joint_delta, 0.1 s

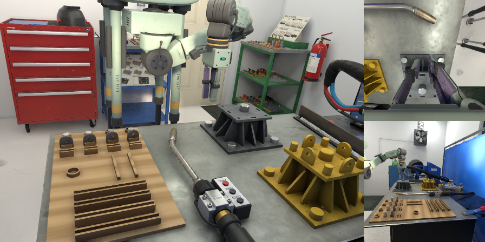R joints -87 112 64 126 57 96 44, 543 90 169, 0 1 -100, -100 1 0, 20. Torso joints 592. Base. Camera 1265 -314 432, -84 36 -40, 36 93 8

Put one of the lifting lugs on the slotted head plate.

R575502500533493477398500 B500500500
